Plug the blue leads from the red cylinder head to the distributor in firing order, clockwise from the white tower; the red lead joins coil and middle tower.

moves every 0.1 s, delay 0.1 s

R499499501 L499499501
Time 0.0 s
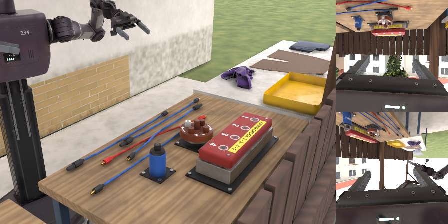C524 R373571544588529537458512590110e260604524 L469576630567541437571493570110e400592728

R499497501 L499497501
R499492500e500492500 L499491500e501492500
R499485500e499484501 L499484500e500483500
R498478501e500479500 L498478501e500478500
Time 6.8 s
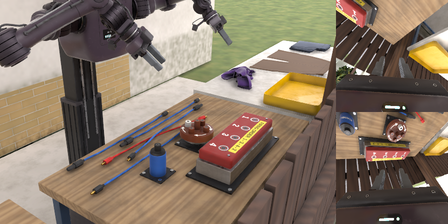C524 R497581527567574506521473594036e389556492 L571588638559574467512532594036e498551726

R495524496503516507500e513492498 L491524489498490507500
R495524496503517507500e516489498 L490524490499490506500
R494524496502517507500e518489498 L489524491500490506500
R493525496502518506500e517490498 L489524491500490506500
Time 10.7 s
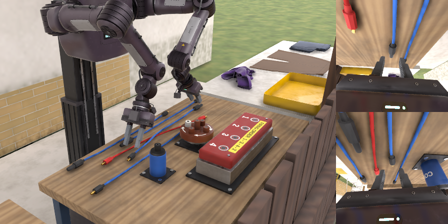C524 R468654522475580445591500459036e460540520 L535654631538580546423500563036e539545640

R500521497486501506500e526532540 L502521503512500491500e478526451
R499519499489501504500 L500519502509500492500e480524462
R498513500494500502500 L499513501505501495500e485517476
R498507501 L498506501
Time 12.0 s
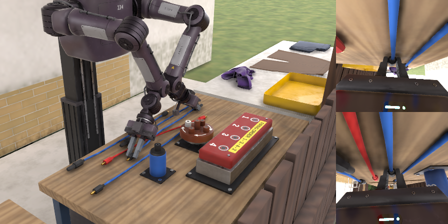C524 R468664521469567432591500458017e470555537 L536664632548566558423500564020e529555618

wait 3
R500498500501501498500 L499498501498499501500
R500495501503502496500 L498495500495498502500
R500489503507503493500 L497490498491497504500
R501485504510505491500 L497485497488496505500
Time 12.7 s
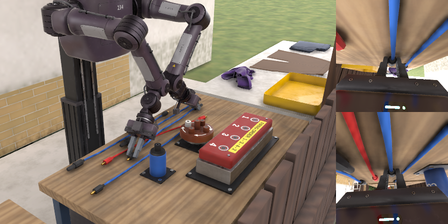C524 R469663521470569434590498457017e470553535 L536663632546569556422501563020e531553620

R503483505511506489500 L498481493485495506500
R506483507512506488500 L501480487484495507500
R513485508513506487500 L506479478483495507500
R519487509513506487500 L512478471484495507500
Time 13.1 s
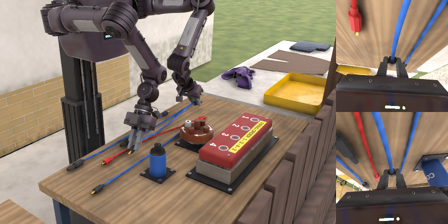C524 R470656523477583449586492449017e461540522 L536656629536583542418506556020e537540635

R521489510512506488500 L516478465484495507500e505487540
R523490510512506488500e474497476 L518478462484494507500e504494536
R524490510513506487500e471505473 L519479461484494507500e502500530
R523490509513507487500e470510475 L518479459483495507500e502506526
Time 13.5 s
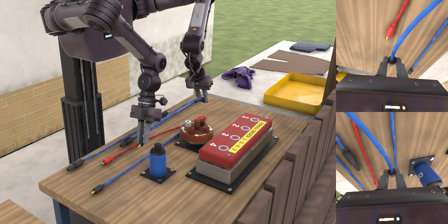C524 R480651528491594468578487439017e451535511 L543646614523595523412510547020e539533653

R523489509512506487500e473508480 L517481458483495506500e501505516
R523489509512506487500 L516484456484495506500
R525489510513506487500 L515486455484495506500
R524489510513506487500 L515488454484495506500
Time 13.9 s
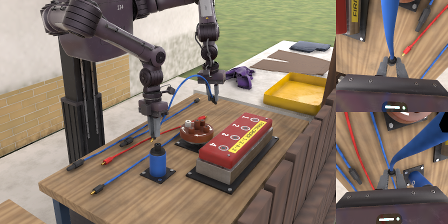C524 R491646532508599487569485429017e438537501 L552638595512599499408512537020e540534661

R524488510512506488500 L515488453484495507500
R524487510512506488500 L514487453483495507500
R524487510512506487500 L514487454483495506500e501508489
R524487510513506487500 L514487454484495506500
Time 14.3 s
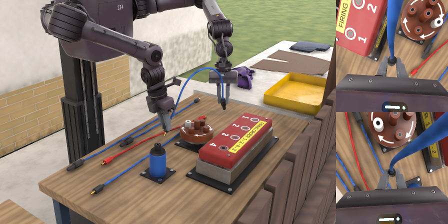C524 R503641536525597504559488420017e429540497 L559633574503597476404510527020e540538659

R524487509513506487500 L515486454484495506500
R524487508512506487500e489509496 L515486454483495506500
R524486509512506487500e491509497 L515486454483494507500
R523487510512506488500 L515487456484494507500
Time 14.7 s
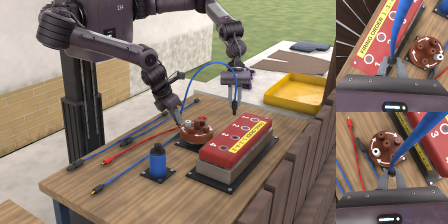C524 R514636540545587518549493413017e422544494 L566627553497588452402506518020e541543654

R520493508510505490500 L512492463487496505500
R514500505507503492500 L508499473490497503500
R508505503504502495500 L504506485494498502500
R502509502502501498500 L501510495497499501500
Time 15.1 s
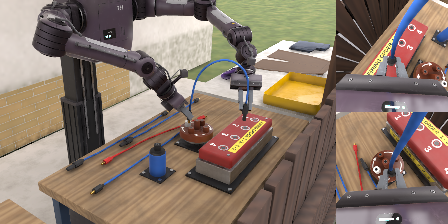C524 R523633543559576527542500409017e420549493 L572624537493576436401500510020e540550646

R500508502 L500508500
R499505501500500499500 L499504501
R499502501
L498500501
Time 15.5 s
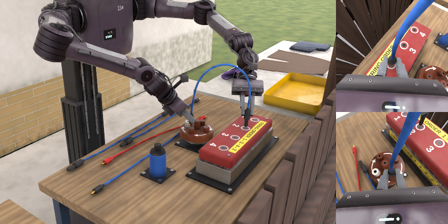C524 R524636543561574528542500409017e420552493 L573628535493574434400499510020e540553645

hold
hold
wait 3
R499499502 L498498502
hold
